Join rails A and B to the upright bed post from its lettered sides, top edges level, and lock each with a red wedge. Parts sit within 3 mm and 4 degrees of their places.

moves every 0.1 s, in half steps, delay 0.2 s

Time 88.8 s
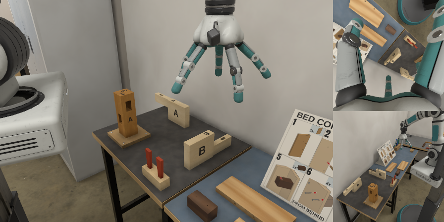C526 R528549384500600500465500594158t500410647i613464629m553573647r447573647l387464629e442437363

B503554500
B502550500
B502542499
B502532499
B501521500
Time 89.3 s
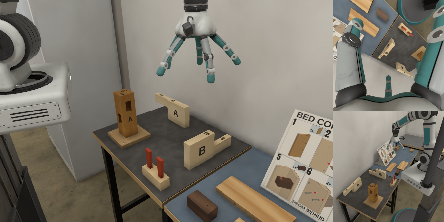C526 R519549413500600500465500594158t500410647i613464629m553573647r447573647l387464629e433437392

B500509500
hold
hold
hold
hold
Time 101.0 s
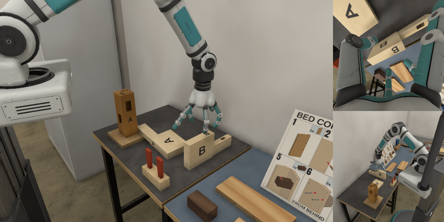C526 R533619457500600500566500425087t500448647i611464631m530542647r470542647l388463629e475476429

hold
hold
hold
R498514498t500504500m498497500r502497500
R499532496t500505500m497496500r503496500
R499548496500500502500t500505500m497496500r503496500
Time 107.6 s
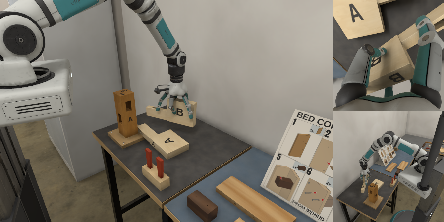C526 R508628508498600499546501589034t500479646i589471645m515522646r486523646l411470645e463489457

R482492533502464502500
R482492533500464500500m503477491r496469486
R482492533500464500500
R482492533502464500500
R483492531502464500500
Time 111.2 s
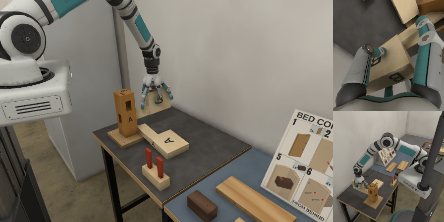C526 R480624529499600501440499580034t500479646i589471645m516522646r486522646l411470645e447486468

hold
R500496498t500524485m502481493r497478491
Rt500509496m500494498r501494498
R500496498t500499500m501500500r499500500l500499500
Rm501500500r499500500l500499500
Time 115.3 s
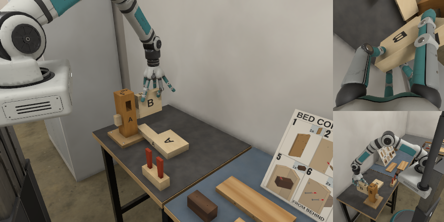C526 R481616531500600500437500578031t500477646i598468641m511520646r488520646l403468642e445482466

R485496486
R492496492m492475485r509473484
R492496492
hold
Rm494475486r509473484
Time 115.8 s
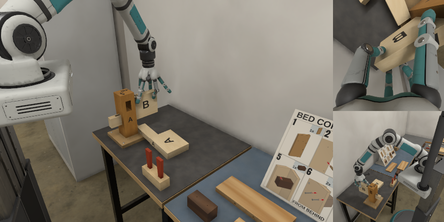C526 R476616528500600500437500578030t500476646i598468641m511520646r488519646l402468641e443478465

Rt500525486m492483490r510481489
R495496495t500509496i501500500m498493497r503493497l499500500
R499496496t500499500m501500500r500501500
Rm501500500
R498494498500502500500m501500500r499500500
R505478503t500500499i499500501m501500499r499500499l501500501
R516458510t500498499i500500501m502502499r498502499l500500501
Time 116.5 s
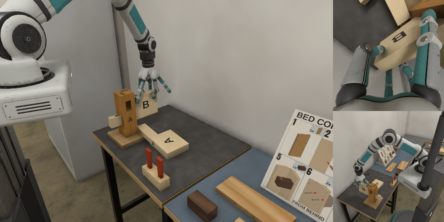C526 R476615528500600500437500578034t500474647i598468641m511521646r487521647l402468641e443478465

R526438510500504500500t500494499i504498497m506506500r495506500l495498497
R536430502500508502500t500490499i507498495m509509500r492508500l492498494
R550440478502518502500t500489500i509497493m509509501r492509500l491497493
R559460454503530505500t500489500i506498495m508509500r492509500l493498494
R555480445503536507500t500490501i504499497m507509501r493509501l493497494
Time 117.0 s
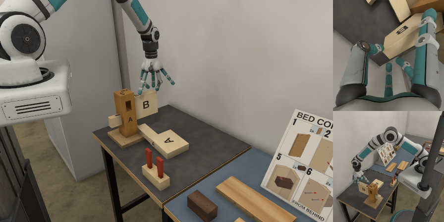C526 R482603530500600500440500580047t500468646i600467640m517526646r483526646l399467639e444474462

R547492445501536504500t500490500i504499497m507509500r493509500l494498495
R539504445501536504500t500489500m508509500r493509500
R530512447501538504500t500489500i504499497m508509500r493510500l498499498
R524520448501536504500t500488500i504499497m508510500r493510500l499500499
R519526451501536504500t500489500i504498496m507510500r493510500
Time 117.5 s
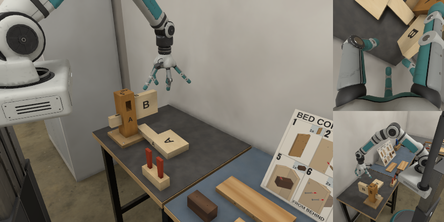C526 R496599516495600503469496595081t500451647i607466635m528539646r472539647l388464630e451469453

R513532452501536504500t500489500i504498496m507510500r493510500
R508536455501536504500t500489500m507510500r493510500l498499498
R504542456499536504500t500488500i504499496m507510500r493510500
R501544457500536502500t500488500i503499497m507510500r493510500l498499498
R499546459500536502500t500488500m507509500r493509500
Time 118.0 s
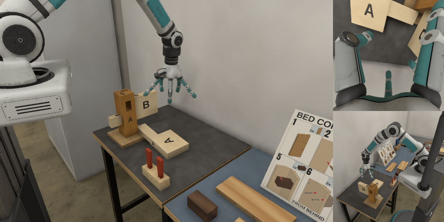C526 R501608502492599506508494600120t500432647i611464631m540555647r460555647l388464630e458471448

R497548458499536504500t500488500m506509500r493509500
R494550462499536504500t500492500
R492550463500536502500t500497500
R492550463500538502500t500501500
R491548465500536502500
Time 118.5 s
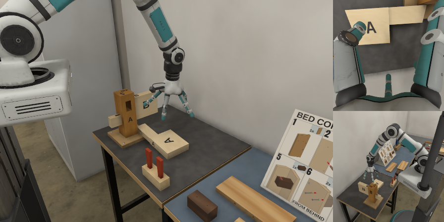C526 R501621493491599508539496592152t500415647i612464630m549567647r451567647l387463629e463475448

R491546465500536502500
R493542468500536502500
R494536472497532503500
R495528476498526502500
R498520483500520500500
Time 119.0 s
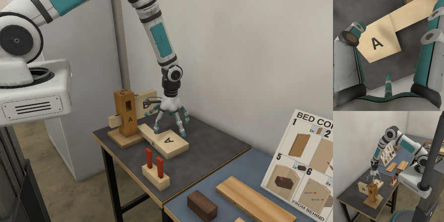C526 R499635484492599510569498573153t500416647i612464630m549568647r450568647l387463629e468482447

R497512487500514500500
R498506491500508500500
hold
hold
hold
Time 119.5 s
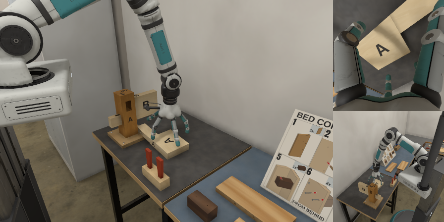C526 R499640480493599510580499560153t500416647i612464630m549568647r450568647l387463629e470485447

R498514498
R498534498
R500544498
R500544498
R498532498500500500500
R497520497
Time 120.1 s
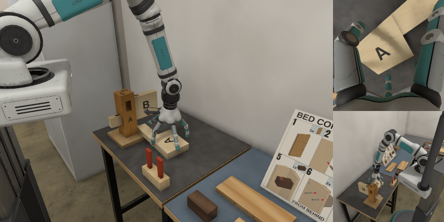C526 R499647480493599510580500560153t500416647i612464630m549568647r450568647l387463629e472491449

R498508498
hold
hold
Rt500502500i501500499m499499500
Rt500505500m498496500r502497500
hold
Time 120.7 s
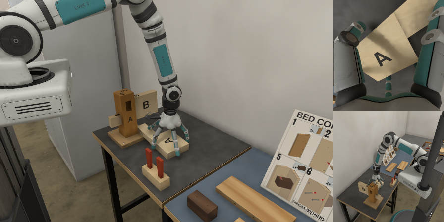C526 R499652480493599510580500560152t500416647i612464630m549568647r450568647l387463629e473495450

Rt500503500m498496500r502497500
Rt500502500m497497500r502497500
Rm497497500r502497500
Rt500502500m497497500r502497500
Rt500503500m498496500r502497500
Rm498496500r502497500
Rt500503500m498496500r502497500
Rt500503500m500501500r502497500
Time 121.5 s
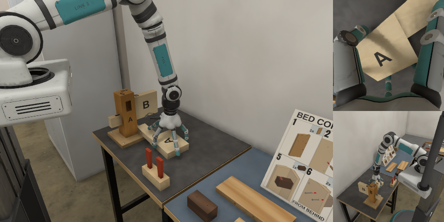C526 R499652480493599510580500560133t500425647i611464631m543559647r456561647l387463629e473495450

Rt500498500m501501500r502497500
Rr502497500
Rt500504500m498496500r502498500
Rt500514501i499500500m493490501r506492501l503501503
Rt500523500i496501503m488484501r510486501l506502505
Rt500523500i494502505m488483501r511483501l508503507
Rt500523499i495502504m489482500r511482500
Ri497501502l506502505
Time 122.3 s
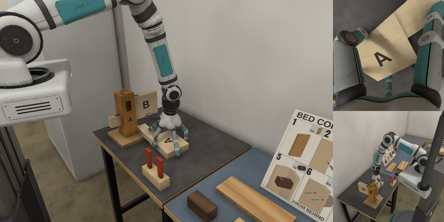C526 R499652480493599510580500560127t500427647i605466636m540558647r459558647l391464633e473495450

Rl506502505
Rt500523500i499500500m491482500r509483500l506502504
hold
hold
Rm492482500r508482500l504501502
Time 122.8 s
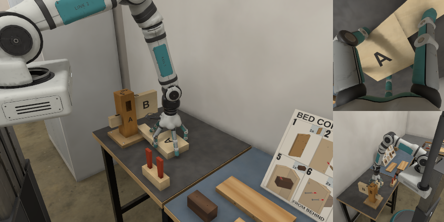C526 R499652480493599510580500560126t500427647i599468640m539558647r460557647l400468640e473495450

Rl505502503
hold
Rm493481500l505502502
hold
R500496498m494481500r507482500l503501501
R505486495l503501501
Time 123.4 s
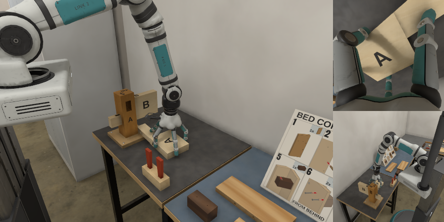C526 R499652480492599510580500560126t500427647i599468641m539557647r460557647l408470644e473495449

R510476490
R518470485498508500500
R522468482498516502500
R522478484498524502500
R515490487495532503500t500525499m495481499r506482500l501500501
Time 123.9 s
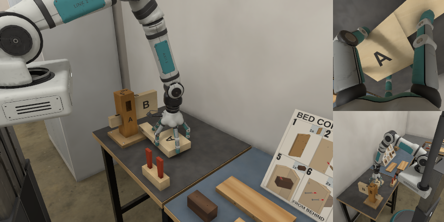C526 R502647478493599510584500555126t500426647i597468642m540557647r460557647l410471644e474491447

R512494490495536503500
R510496492496536501500
R508496492496534501500
R506494491497534503500r505481500
R504494493498536502500
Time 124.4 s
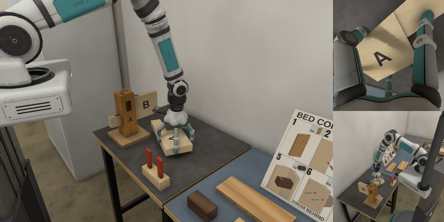C526 R506647476495600507596503528125t500426647i597468642m540556647r460556647l409471644e475491446

R503496495498536502500
R503496497498536502500
R503494495496536501500m496481499r504481499
R501494496496536501500
R498496498498536502500
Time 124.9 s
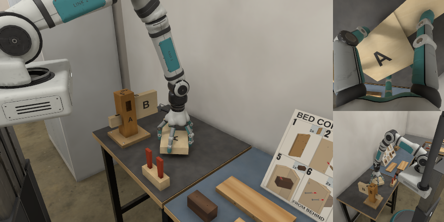C526 R507647474496600506600505493125t500426647i597468642m540556647r460556647l409471644e475491445

R498496500498534500500
R498494500498534500500m497480499r504481500
R498494500500536500500
R496496501500536500500
R496496501498536500500
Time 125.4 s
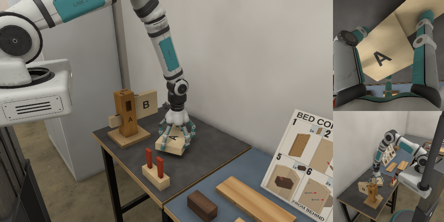C526 R508646475498600504591504460125t500426647i597468642m540556647r460556647l409471644e474491446

R496496501498536500500
R495494503500536500500m498481499r503481500
R495494503500536500500
R495496503500536500500
R495496503500536500500
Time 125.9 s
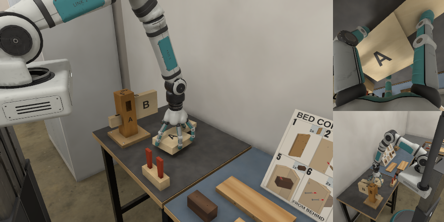C526 R507647476499600503572503430125t500426647i597468642m540556647r460556647l409471644e473491447

R495494505498534498500
R497494505498534498500
R495496505500536498500
R495496505500536498500m499481499r502481500
R497496505500536498500
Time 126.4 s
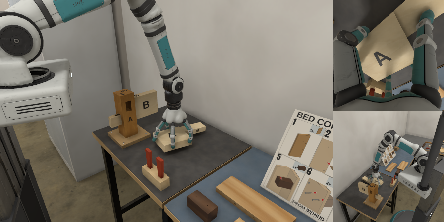C526 R506647478502600501541500409125t500426647i597468642m540556647r460556647l409471644e471491449

R496494507502536498500
R496494507502536498500
R496496507501536496500
R499498506501534496500
R499502506502530498500
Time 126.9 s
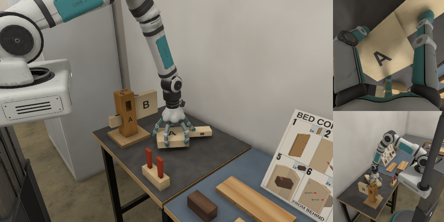C526 R505647480503600500510500400126t500426647i597468642m540556647r460556647l409471644e470491451

R499516504502520498500m500481499r501481500
R500528500500510498500
R500526500500504498500
R498514500
R498502498
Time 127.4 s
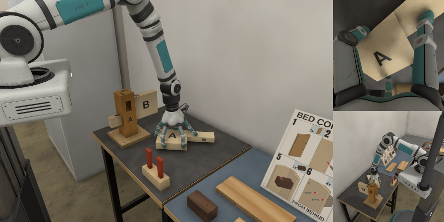C526 R505652481505600499490500401126t500426647i597468642m540556647r459556647l409471644e470496453

hold
hold
R498500498t500519500i504499498m496489500r504489500
R498498498t500506500i501500500m500495500r500495500l501500500
Rt500499500m501500500r499500500l500500501
R498496498500502502500m501500500r499500500l499500500
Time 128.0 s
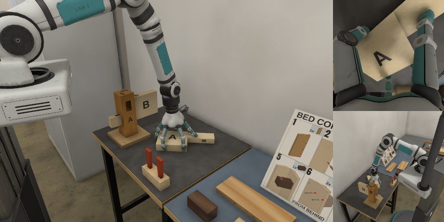C526 R505653481506600500490500401126t500426647i598468641m540556647r460556647l409471644e471498454

Rm501501500r499501500l501500500
R498496498t500500501m501501500r499501500l499500499
R498486498t500498500i501500499m503503500r497503500
R500474498t500493500i503500498m507509500r493508500l491497495
R508460500t500493500i510497493m506508500r494508500l487496492
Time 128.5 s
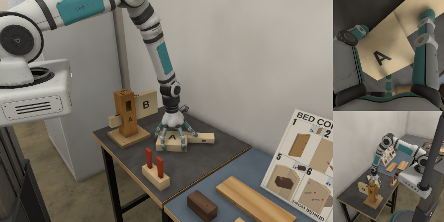C526 R505653481505600499489500401131t500423647i597468642m542558647r459558647l408470644e470497453

R516454503498500502500t500496500i509497493l487496492
R527466506493500503500i513496490l488496491
R535484510491500504500t500502500l491497493
R523494505493500503500t500502500i507498494l494498495
R508496500t500502500i504499497
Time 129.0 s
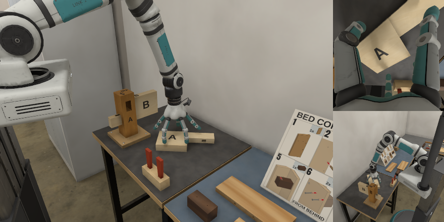C526 R509644482504600497489498401148t500416647i603466638m548566647r452566647l394466635e470492452

Ri504499496l498499498
Ri504499496
Rt500501500i504499496m500499500r501499500
R504496501t500504500i502499498m498497500r503496500
R508494502498500500500t500508500m496494500r505494500
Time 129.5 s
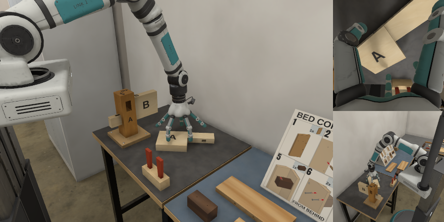C526 R512644483503600494489494401147t500419647i611464631m548566647r452566647l388464630e470494452

R510492502498500502500t500510500m494492500r506492500
R510492502498500502500t500509500m494492500r506491500
R510492502t500507500m494492500r506491500
R510492502498500500500t500505500m494491500r506491500
R514494503496500501500t500505500m493491500r507491500
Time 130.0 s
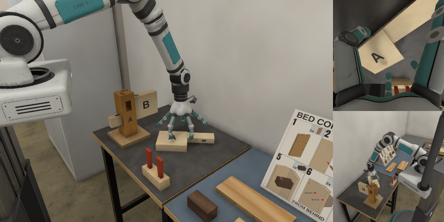C526 R514642484502600492489493401126t500429647i613463629m542558647r459557647l387463629e471494452

R517496506495500503500t500506500m493491500r507491500
R519498506495500503500t500507500m493491500r507491500
R521498507496500501500t500508500m493491500r507491500
R519498506494500501500t500508500m493491500r507490500
R519498506494500501500t500508500m494491500r503496500
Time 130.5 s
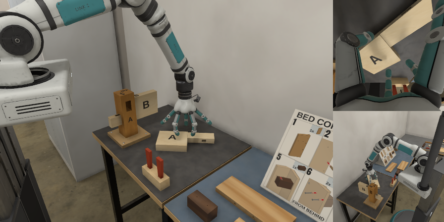C526 R519642486500599488489488401096t500439647i613463629m532544647r469543647l387463629e472499453

R517500506496500501500t500509500m497495500r503495500
R518500504496500501500t500510500m497496500
R518500502496500501500m499499500r501499500
R518500502498500502500t500508498i498501502m494493498r505493498l501500501
R518500504498500502500t500501500i501500500m500499500r501499500l500500499
